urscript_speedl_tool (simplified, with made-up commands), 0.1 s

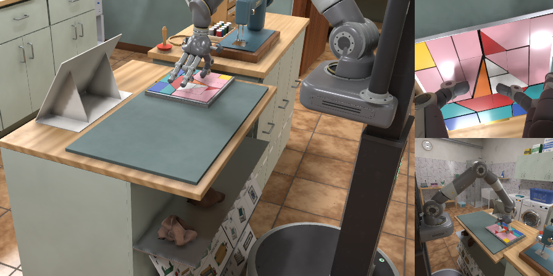R -7 705 1788, -4 100 -6, -59 -7 -80, 52, tips 0 -40 159, 30 124 157, 0 35 161, -30 124 157. Base. Camera 756, 2 48 88, 100 -5 0

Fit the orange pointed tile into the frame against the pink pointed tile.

speedl(in_tool([-0.014, 0.016, -0.161, 0.04, -0.01, 0.00]), a=5)
rq_move(173)
set_thumb([0.000, 0.000, 0.000])
set_index([0.000, 0.000, 0.000])
set_middle([0.000, 0.000, 0.000])
set_ring([0.000, 0.000, 0.000])
set_base([0.000, 0.000, 0.00])
